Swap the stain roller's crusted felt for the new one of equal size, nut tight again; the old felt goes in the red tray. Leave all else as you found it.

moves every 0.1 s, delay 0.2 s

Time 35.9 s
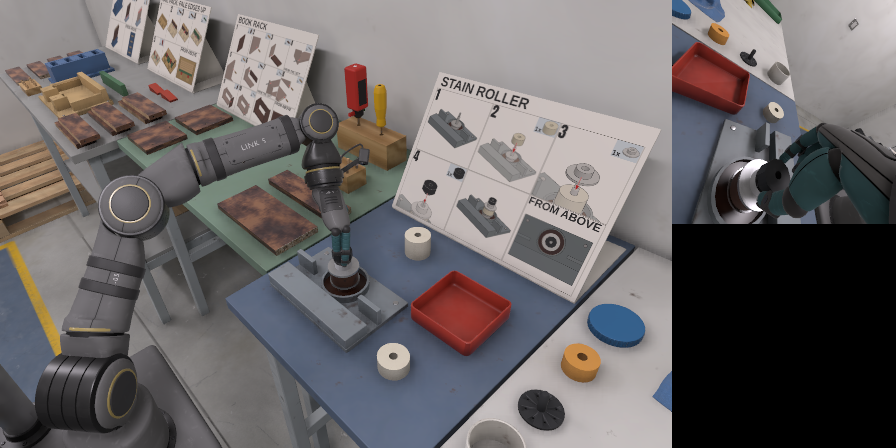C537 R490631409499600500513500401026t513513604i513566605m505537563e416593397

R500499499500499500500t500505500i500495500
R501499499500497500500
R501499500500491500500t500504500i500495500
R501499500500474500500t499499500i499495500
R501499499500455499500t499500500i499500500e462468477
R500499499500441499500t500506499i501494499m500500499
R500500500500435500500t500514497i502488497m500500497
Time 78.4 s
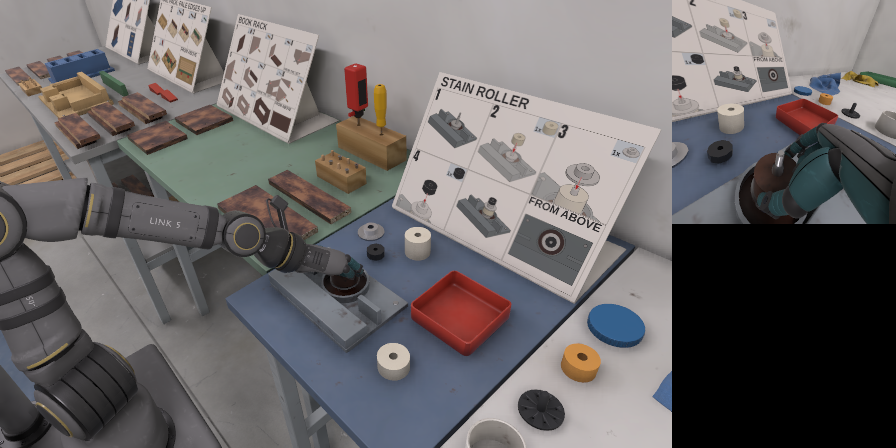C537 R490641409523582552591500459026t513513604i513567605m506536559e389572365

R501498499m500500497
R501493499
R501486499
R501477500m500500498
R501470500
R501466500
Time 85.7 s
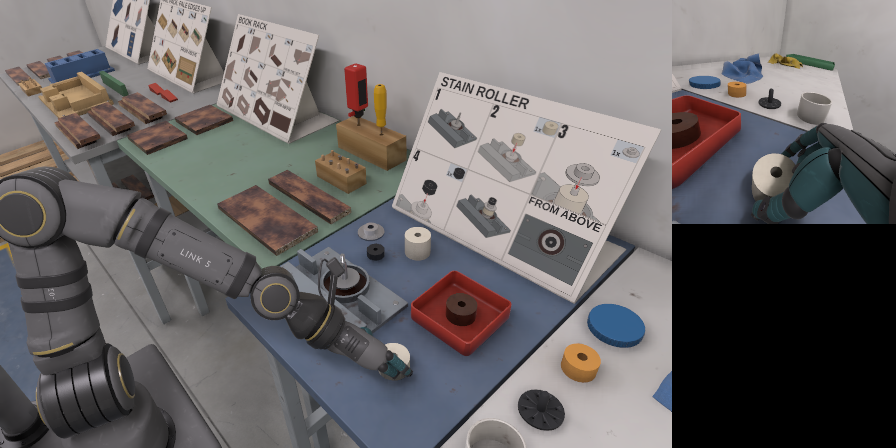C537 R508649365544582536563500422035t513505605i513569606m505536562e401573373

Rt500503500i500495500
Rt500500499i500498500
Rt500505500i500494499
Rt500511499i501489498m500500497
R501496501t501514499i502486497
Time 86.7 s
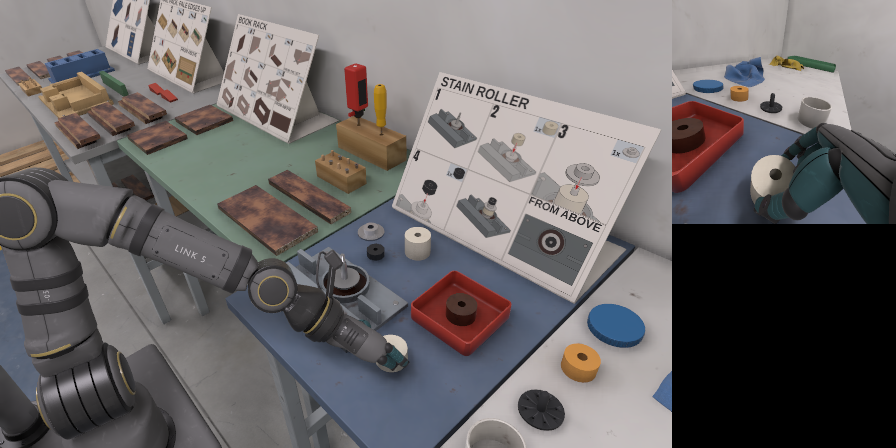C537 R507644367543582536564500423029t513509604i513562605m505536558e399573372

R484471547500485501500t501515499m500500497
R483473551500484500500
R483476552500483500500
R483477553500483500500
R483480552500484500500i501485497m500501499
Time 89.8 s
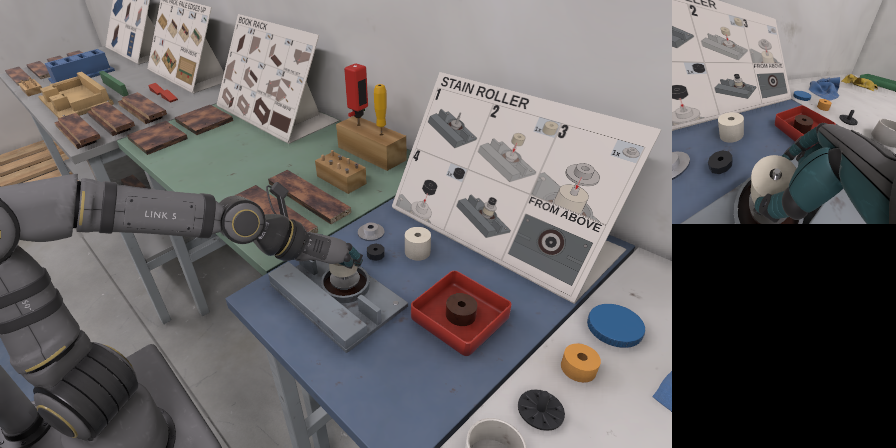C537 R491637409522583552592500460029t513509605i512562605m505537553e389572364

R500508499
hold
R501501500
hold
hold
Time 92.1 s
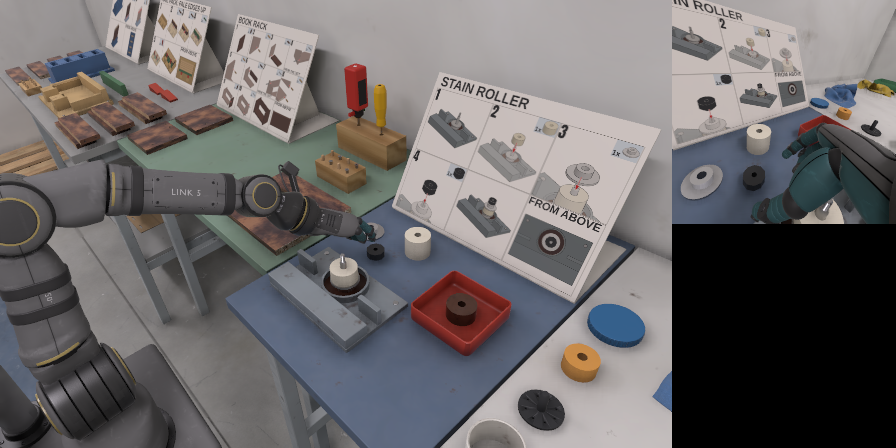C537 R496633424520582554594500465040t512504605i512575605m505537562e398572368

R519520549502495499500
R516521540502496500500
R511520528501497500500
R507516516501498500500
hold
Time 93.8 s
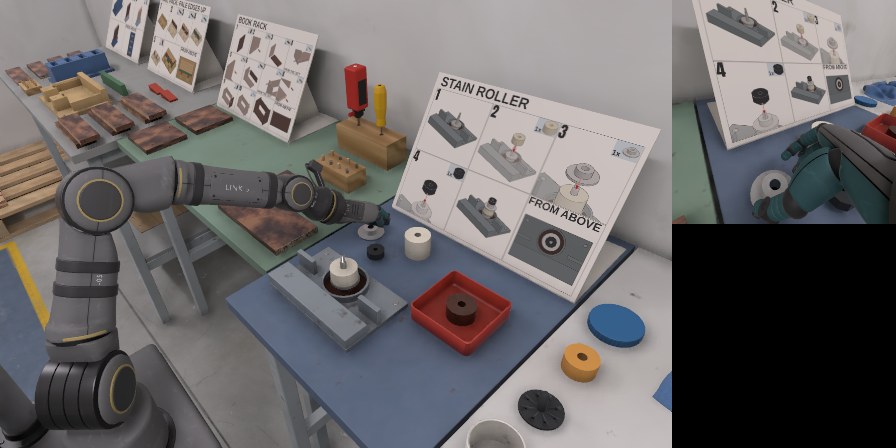C537 R504647450517579559596500473036t513506605i512571605m505537562e410582388

Ri500495500
Rt500503500i500495500
Rt500503500i500495500
Rt500504500i500494500
Rt500504500i500494500
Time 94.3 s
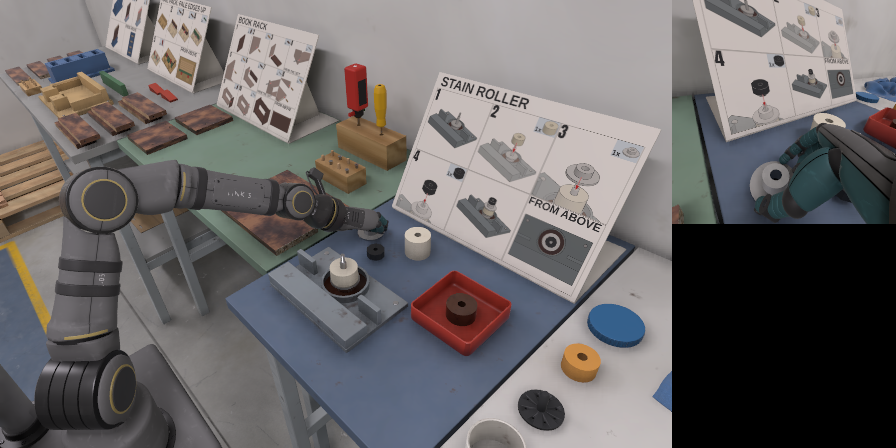C537 R504650450517579559596500473029t513509605i513564605m505537562e410583389

Rt500504500i500494500
Rt500505500i500494500
Rt500505500i500494500
Rt500506500i501494500
Rt500502499i500497499
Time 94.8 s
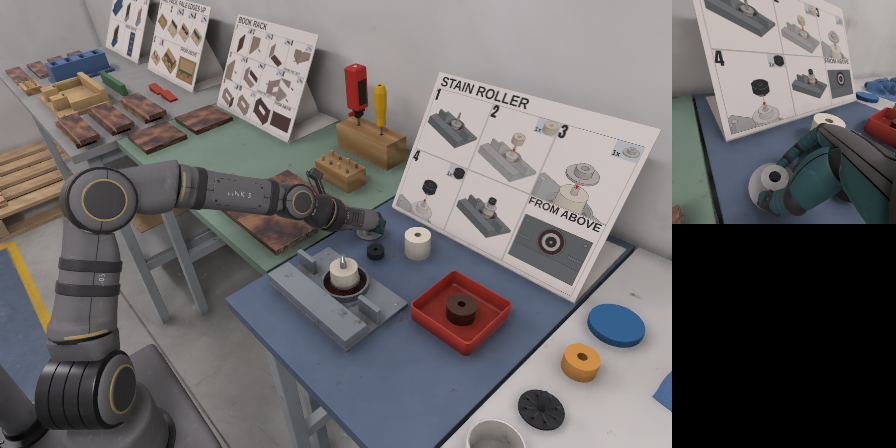C537 R504650450517579559596500473019t513515605i513556606m505537562e410583389

Rt500507499i501493498m500500499
Rt501512497i502488496m500500497
Rt501515497i502486495
R501499500m500500497
Rt501515497i502485495m500500497
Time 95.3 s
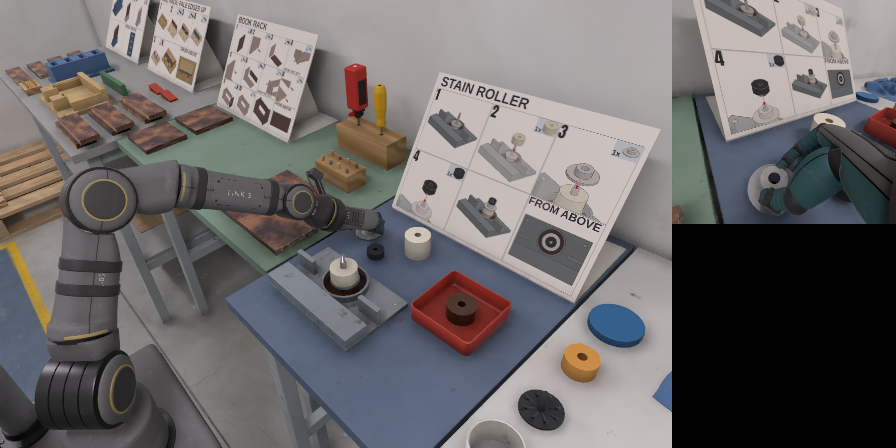C537 R504650450517579559596500473016t513517605i513553606m505537561e410583389

hold
R500495498m500500497
R499487496
R496476488500501500500
R492466476500503500500m500500498
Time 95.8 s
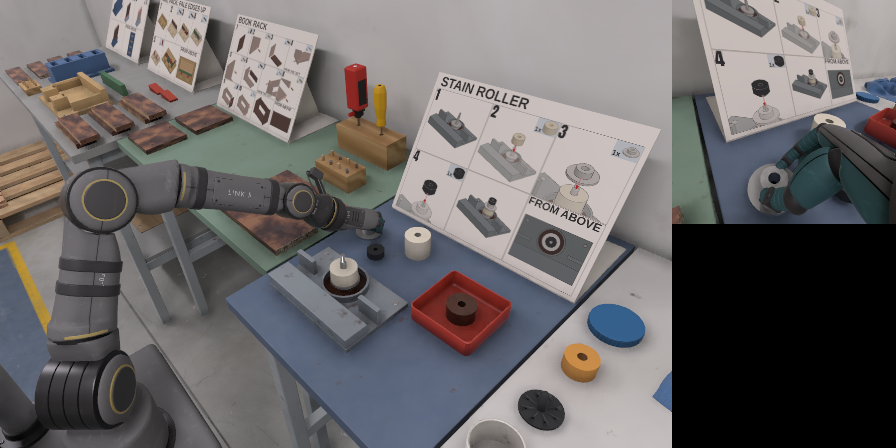C537 R504649449517579559596500473015t513517605i513552605m506537556e410582388

R487462463500504500500
R483463452500505500500
R481469447500505500500m500501498
R482475447500505501500
R482480449500505501500
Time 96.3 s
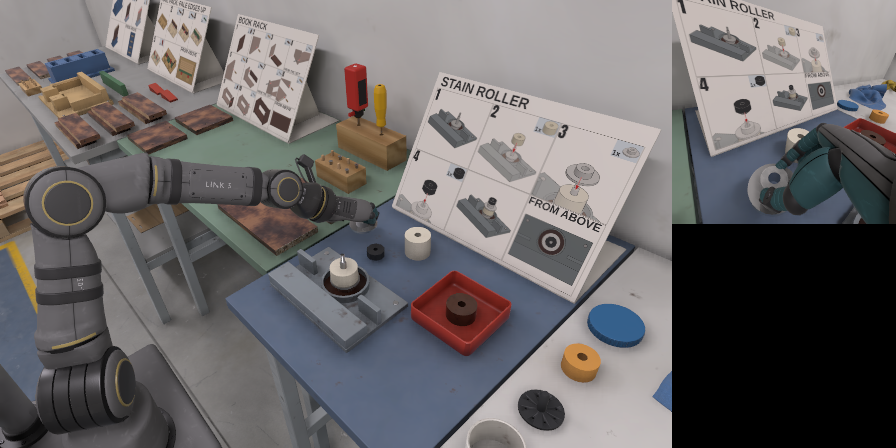C537 R501636439519579558595499469015t513517605i513552605m506537554e403576378

R482483449500505501500e467495471
R482485449500505501500
R485490457500505500500
R489496469
R494500482
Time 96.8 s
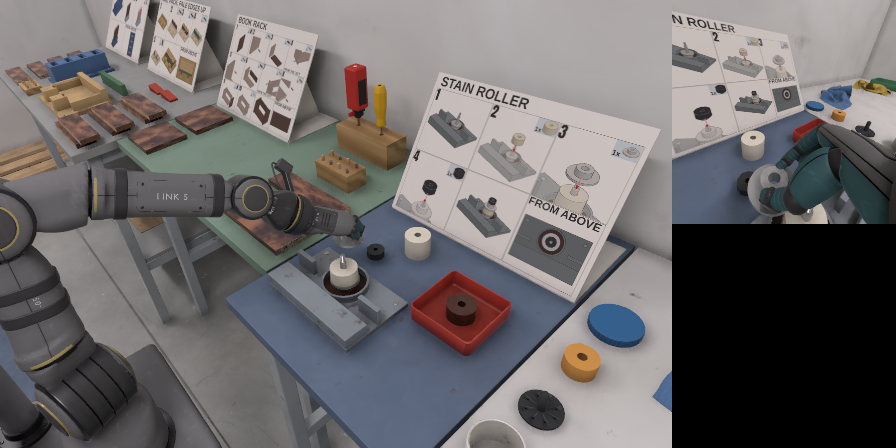C537 R494628417523579557593500463016t513517605i513552605m506538552e391571363

hold
hold
hold
hold
R501506500
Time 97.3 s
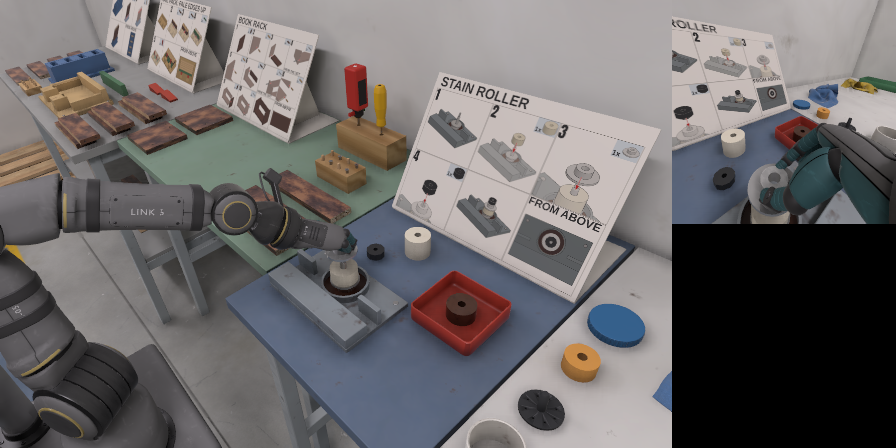C537 R491627409525579556592499460016t513517605i513552605m506538552e385572360

R501513499
R501520499
R501522500
R501519500
R501515500
R500509500
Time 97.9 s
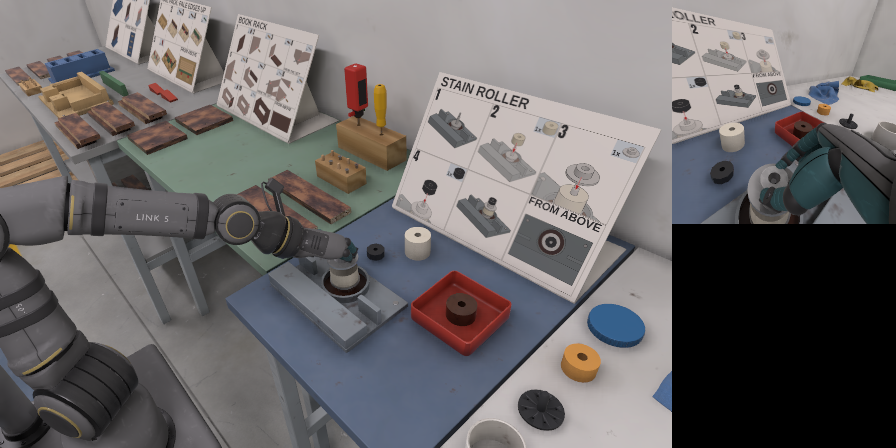C537 R491633409525579556592499460016t513517605i513552605m506538552e387572362

hold
Rt502516496i502486495
hold
hold
Rt501508499i501493498
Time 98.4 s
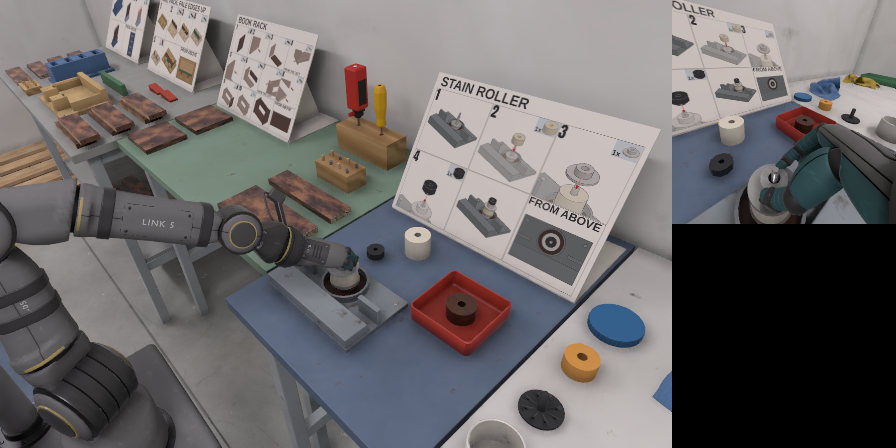C537 R491636409525579556592499460016t513517605i513552605m506538552e387572363

Rt499500500i500499500
Rt500499500i500501500
R501499499t500498500i500501500
R501493500t500498500i500502500
R502486501499498500500t500497500i500503500
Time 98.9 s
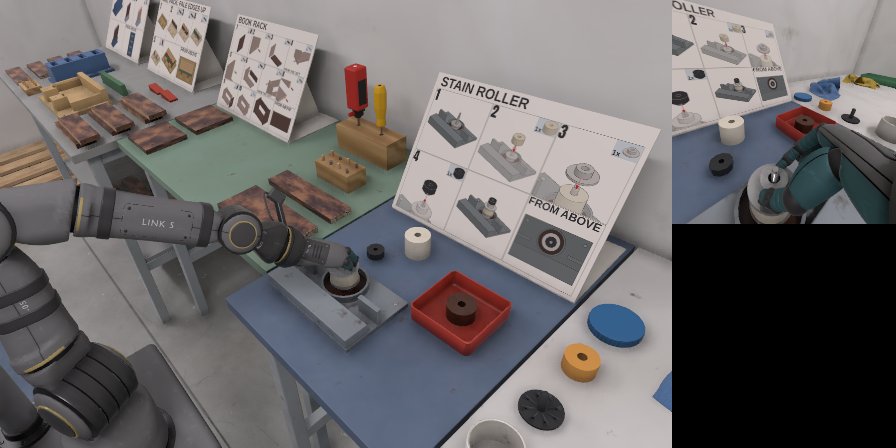C537 R491636409525579556592499460019t513515605i513554606m506538552e387572363

R505481506496489498500t500493500i500512500m500499504
R510481511492478496500t500489500i500516500m500499505
R515485516488470495500t500486500i500518500m500500505
R518490520485466494500t500491500m500500505
R520494522484464494500t500497499m500500505
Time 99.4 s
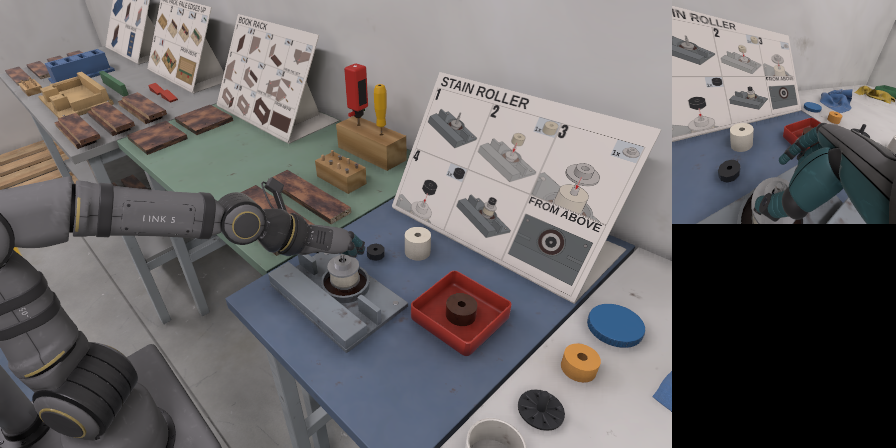C537 R493629412517582554598494479037t513504605i513570606m506537557e393570355

R520496524484463493500t500501500
R520498524485463493500t500502500
R519500525485463492500
R518503524485463493500
R517507523485462493500
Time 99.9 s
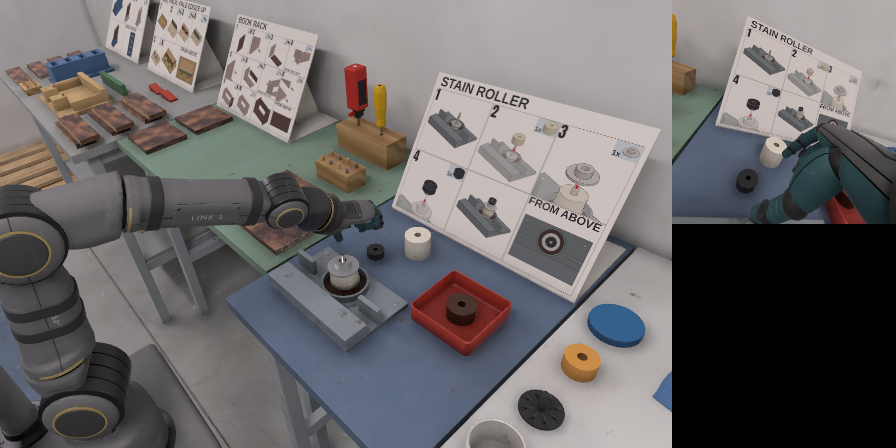C537 R499628420502591540595486528042t513502605i513576606m506537562e407569353

R515513520486462493500
R513518517486463493500
R509523514486463493500
R507526510485464493500
R504526507486466494500
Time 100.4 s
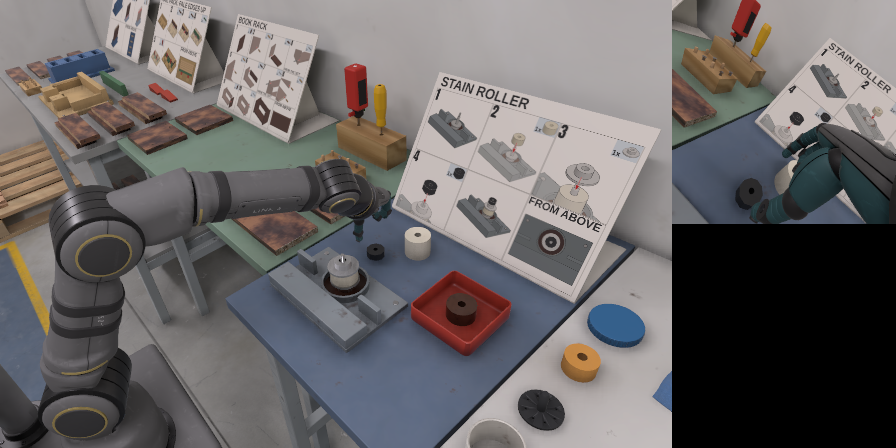C537 R505633429495598519565489575042t513503605i513576606m506537562e426574357

R502523504488470494500
R501516502492480496500
hold
hold
R500500500500499500500
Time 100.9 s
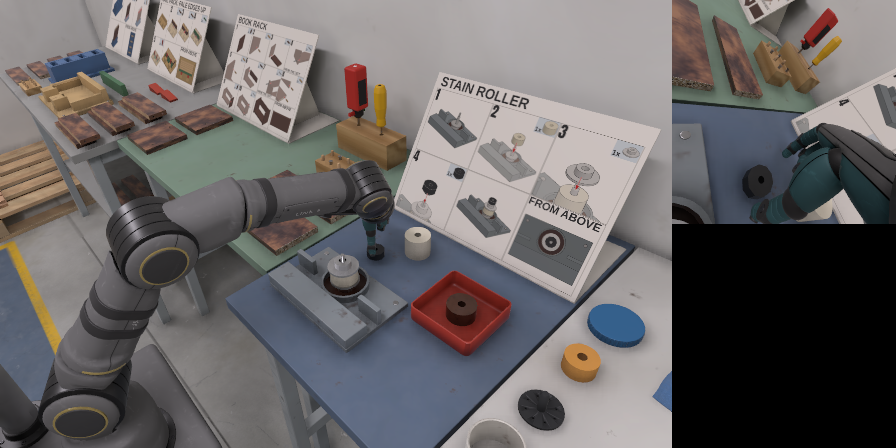C537 R507642430500600500527500596042t513503605i513576606m506537562e438582361

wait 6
R499499500
hold
hold
R500500500
hold
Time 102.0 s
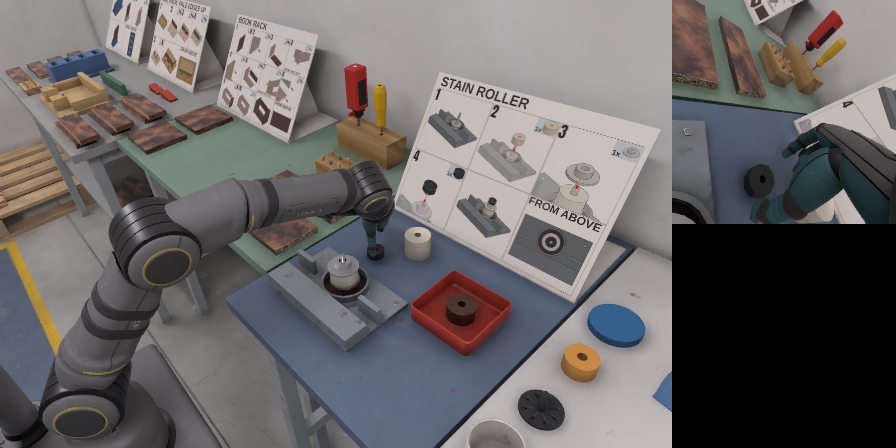C537 R506642431500600500526500597042t513503605i513576606m506537562e439582361

hold
R500507500t500504500i500498500
R499514500
R498519500i500498500
R499519500t500503500i500497500
R499513500t500503500
Rt500503500
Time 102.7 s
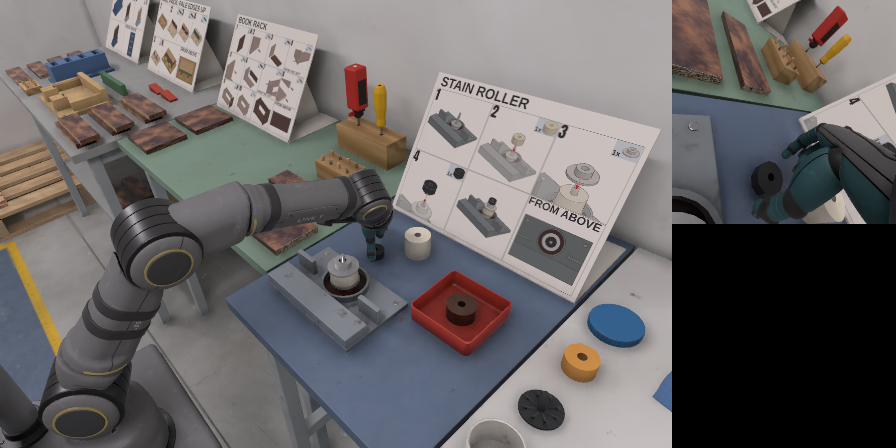C537 R506648431500600500526500597037t513506605i513574606m506537562e440583361

Rt500503500i500497500
Rt500503500
Rt500504500
Rt500504500i500497500
Rt500504500i500496500
Rt500504500
Rt500504500i500495500
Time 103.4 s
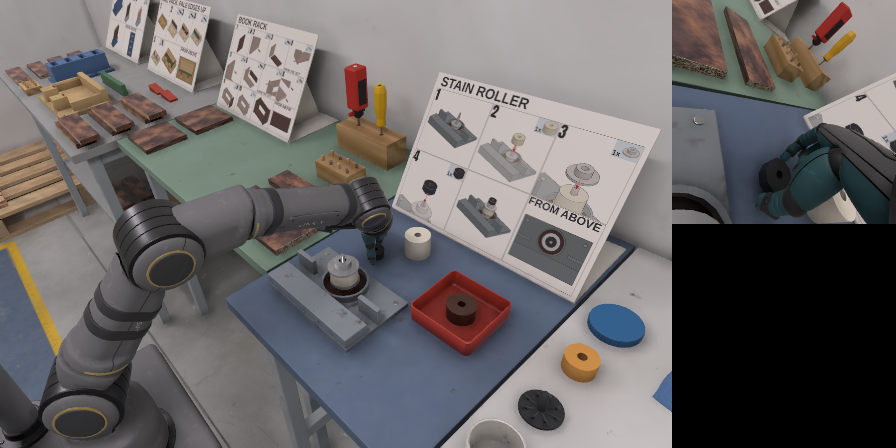C537 R506649431500600500526500597026t513514605i513567606m506537562e440583361

Rt500504500i500494500
Rt500504500i500494500
Rt500504500i500493500
Rt499500500i500497500
Rt500505499i501493498
R500495499500499500500t500511498i501488497m500500498
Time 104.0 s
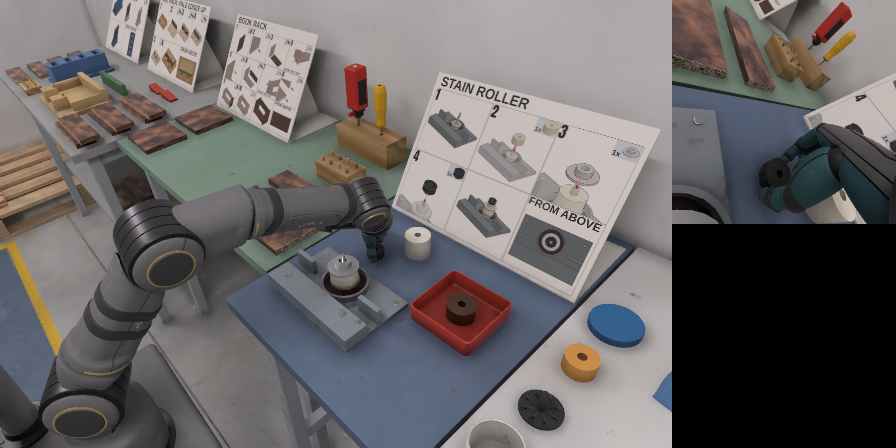C537 R506649431500600500526500597019t513518605i513561606m506537562e440583361

R499487498500497500500t501515496i502486496m500500497
R497478495500489500500
R493471491500477500500t501515496i502486496m500500497
R490468487500468500500
R488468483500463501500t501514497m500500497
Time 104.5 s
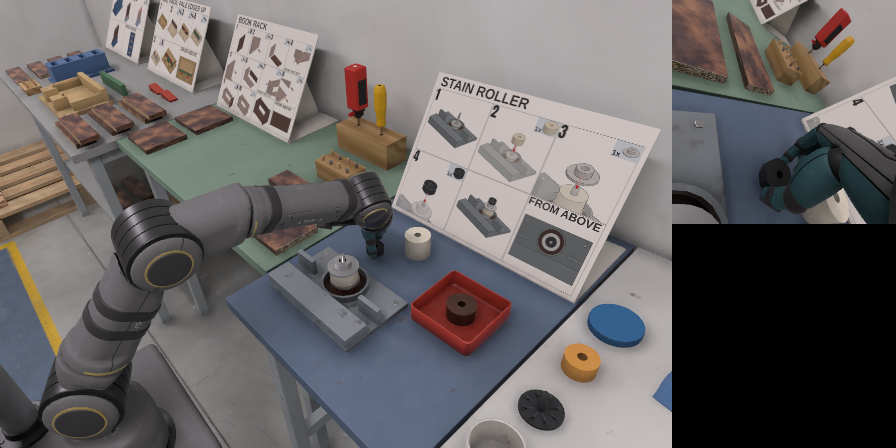C537 R505646430500600500522500598018t513518604i513559605m506537559e439582361

R486470480500461501500
R484472477500460501500
R482474476500460501500m500500498
R482475475500460500500
R481478474500460500500
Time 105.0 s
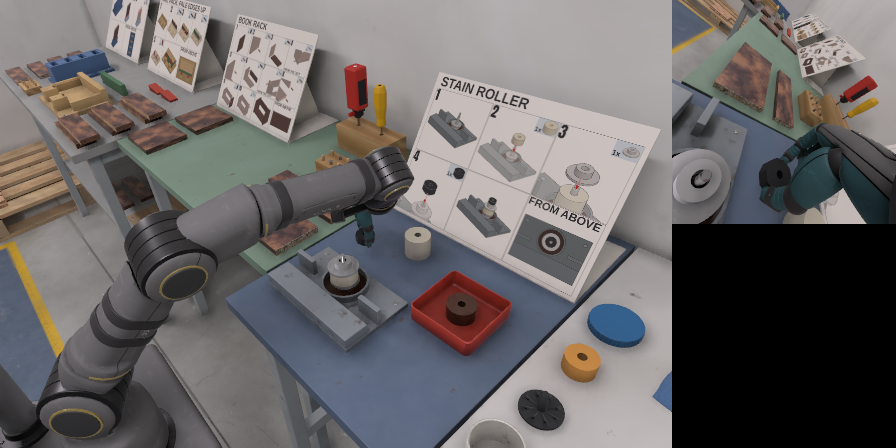C537 R500633423500600500471500596017t513518604i513559605m506537556e444585358

R480482473500460501500m500501498
R482490476499464501500
R486501482499470501500
R492507489499479501500
R496507495500488501500
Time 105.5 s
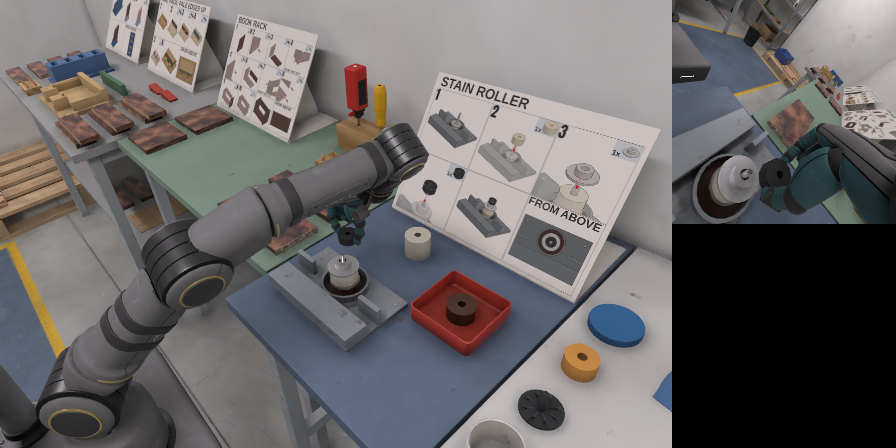C537 R492624412501600500421500562018t513518604i513559605m506538553e448589359

hold
hold
hold
hold
R499503499
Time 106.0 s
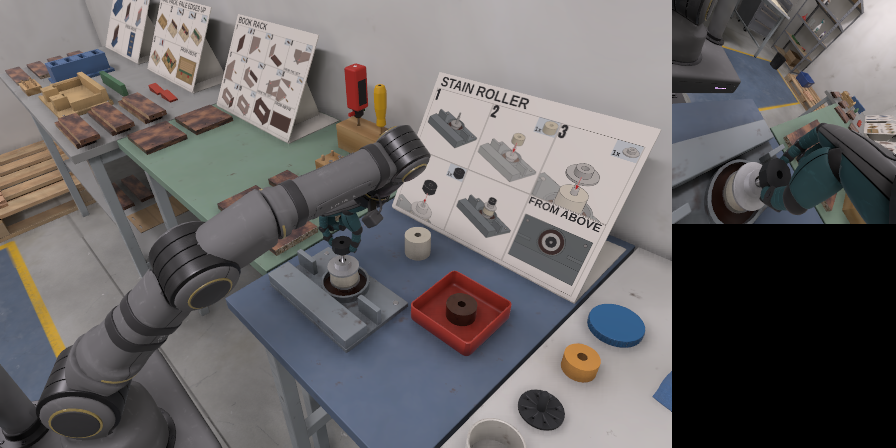C537 R491627410500600500413500550018t513518604i513559605m506538553e449590360

R499507499
R499510499
R500510500
R500507500
hold
hold
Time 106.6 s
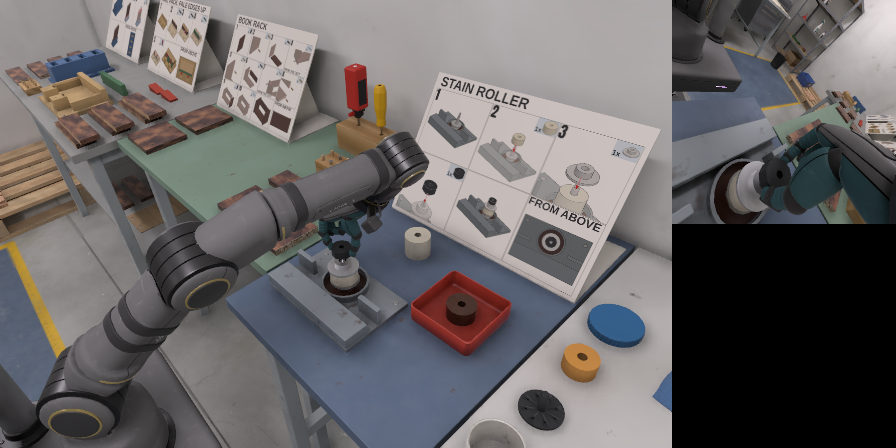C537 R490629410500600500413500550018t513518604i513559605m506538553e448590359

Rt503515497
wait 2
R500500499500502500500t502517496i502484496
R500500499500507500500
R500500500500525500500i502483496e484483483
R500500500500546500500t503517496
R500500500500562500500
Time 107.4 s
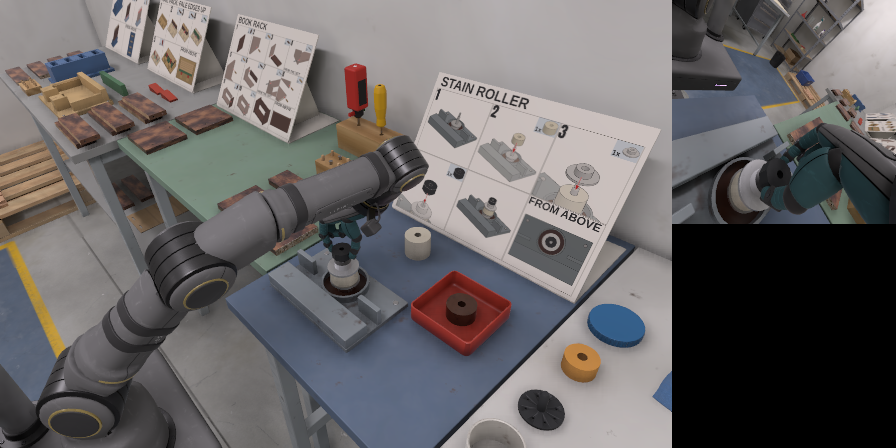C537 R490630410500600500416500554018t512519604i513559605m506538553e447588357

R500500500500569500500
R501500500500571500500
R501500500500571500500
R501500499500571500500
R501500499500571500500
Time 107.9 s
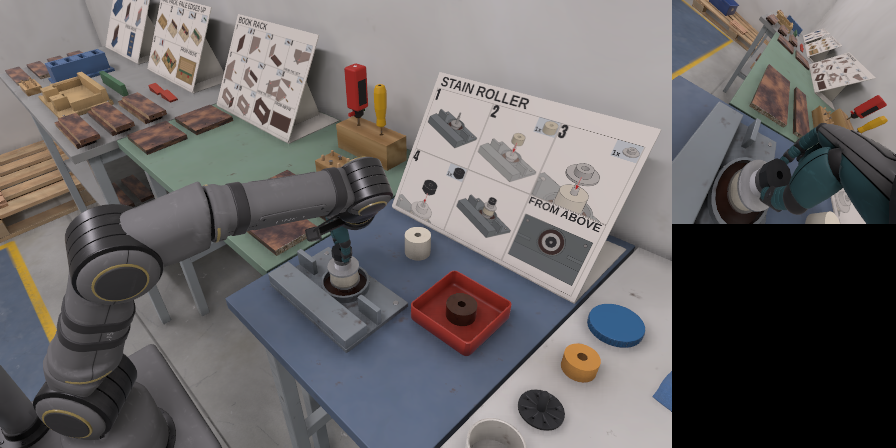C537 R490630410500600499479501598018t513518605i513558606m506538553e429575351

R501500499501567499500
R500500499501562499500
R500500499500558499500
R500501500500557500500
R500501500499557500500
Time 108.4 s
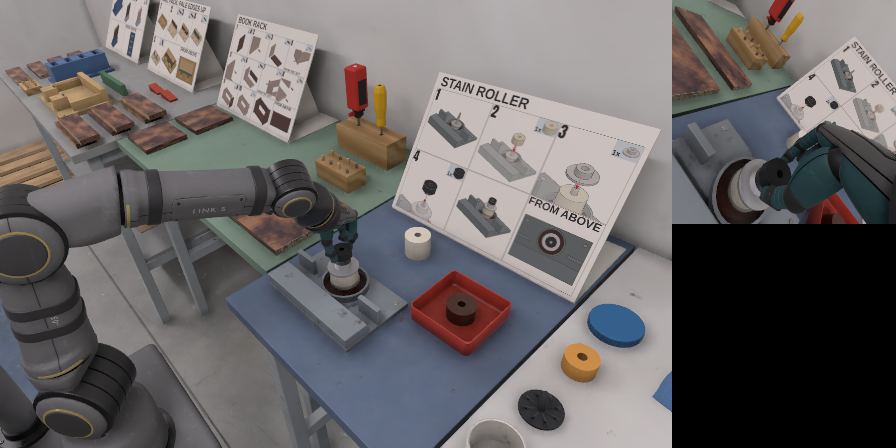C537 R490630410499600500576501565017t513519604i512560606m506538553e405569354

R500501500499560499500
R501500500499564498500
R501500499499568498500e555511504
R501500499499571498500
R501500499499572498500
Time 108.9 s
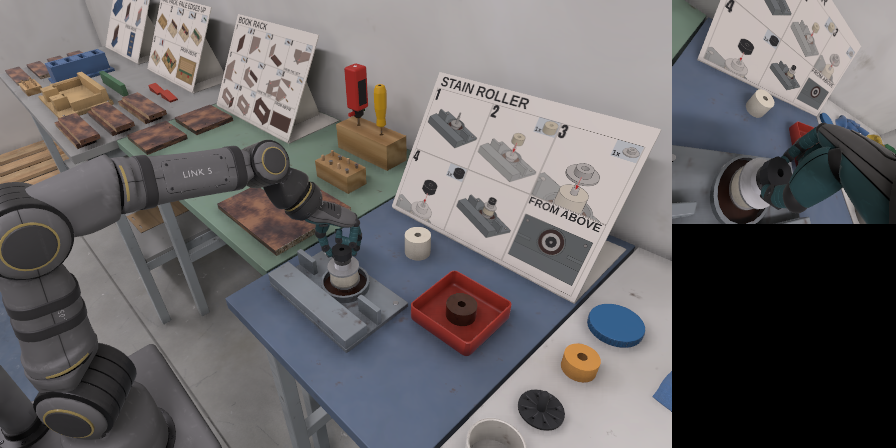C537 R490631410498600500599502485017t514520604i512560606m506538553e413570355

R501500499499572499500
R500500499498570500500
R500501499498567500500
R500501499498551500500e526529533
R500500500498530500500
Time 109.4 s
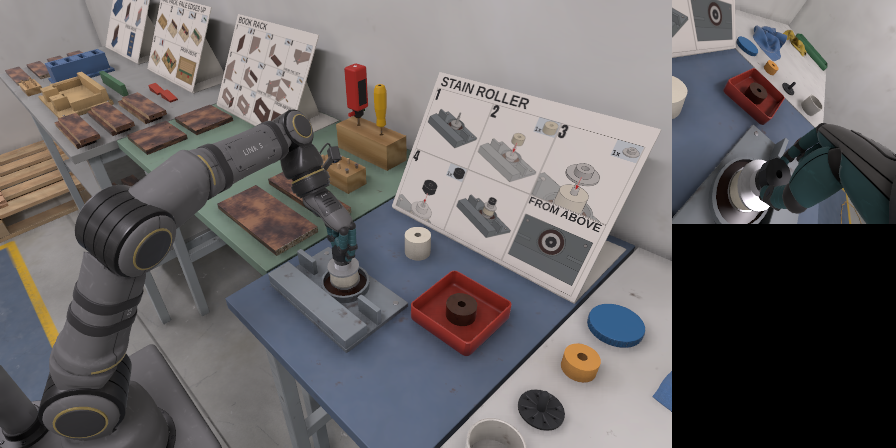C537 R490630409500600502548502412018t514519605i512559606m506538553e433579364

hold
R500500500
hold
hold
R500500499500499501500t501511497i502489497
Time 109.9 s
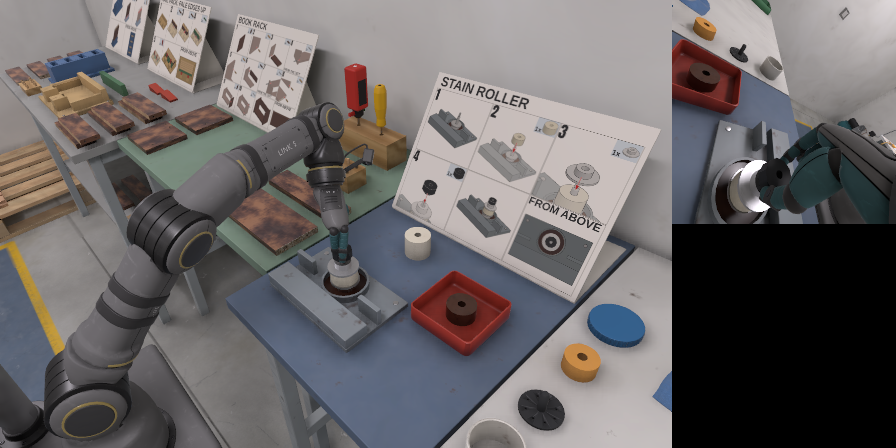C537 R490630409501600500505500400018t513518605i513559606m506538553e439587373

R500500499500494500500t500503500i500497500
R501500499500475500500t500499500i500501500
R501500500500454500500t500499500i500502500
R500500500500438500500t499498500i500502500
R500499500500432500500t499498500i500502500
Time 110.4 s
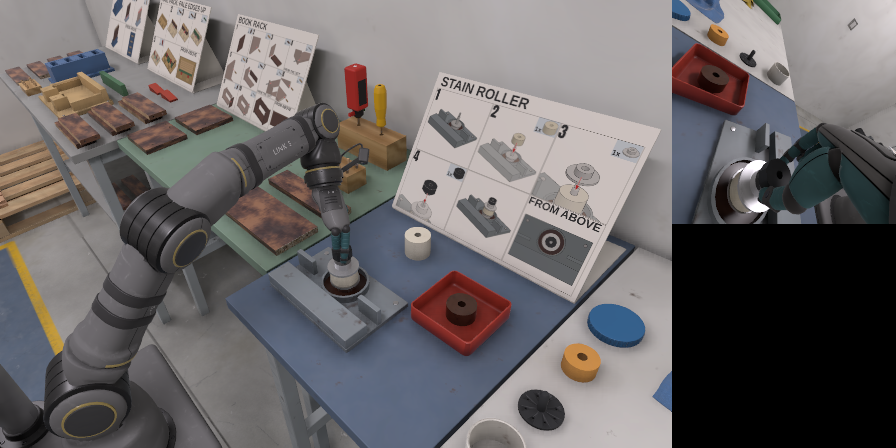C537 R491631409500600500528500404021t514516605i512561606m506538553e436583369

R500499500500430500500t499495500i500506500m500499502
R500499500500429500500i500505500m500499505
R500500500500430500500t499499500i500503500
R500500500500431500500m500500505
R500499500501435499500i501499500m500500505
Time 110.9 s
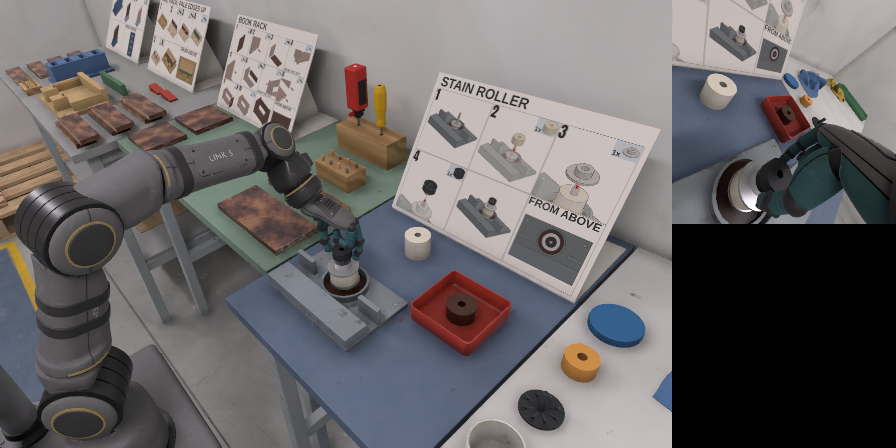C537 R490631410499600500596501472028t513512605i512566606m506537557e414571356

R502498500501439499500
R503497500502443498500
R503497501502444499500
R502498501501443499500i499499499m499500501
R502499501501438499500
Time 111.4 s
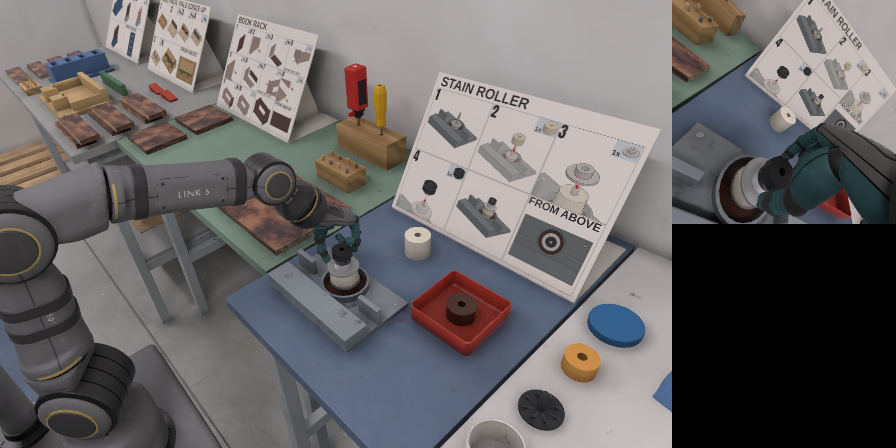C537 R490631409499600499587502550026t512513605i513566606m506537562e404569354

R501499501501433499500
R501499501502430499500
R501499501502429500500e562518495
R501499500501429500500
R500499499501429500500
